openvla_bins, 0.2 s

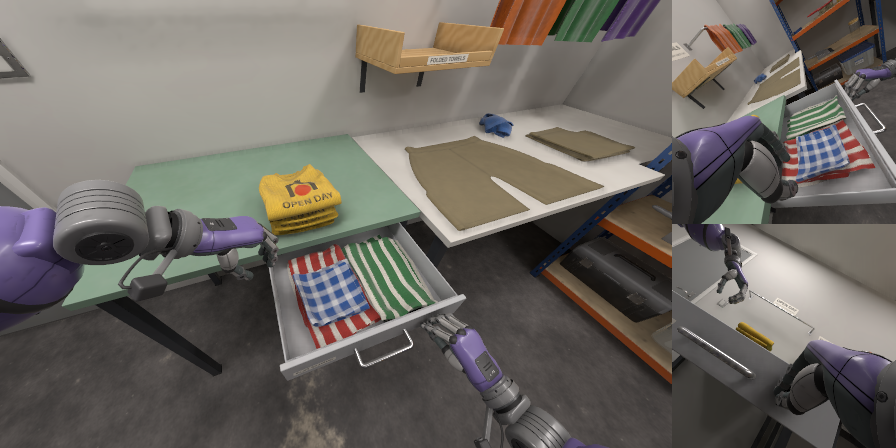R 210 234 508, -43 -15 89, -26 -92 -28, 0, tips 14 41 124, 21 50 125, 5 48 124, -12 49 121. L -145 80 418, 7 66 74, -74 53 -40, 28, tips 15 -25 124, 21 -68 125, 4 -68 125, -12 -68 121. Base. Head 0 45. Camera 1250, 0 -71 -71

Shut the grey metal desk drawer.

123 119 138 130 129 129 0 128 128 128 128 128 128 128 128 128 128 128 128 128 128 128 128 128 128 74 128 128 128 128 128 128 128 128 128 128 128 128 128 128 128 128 128
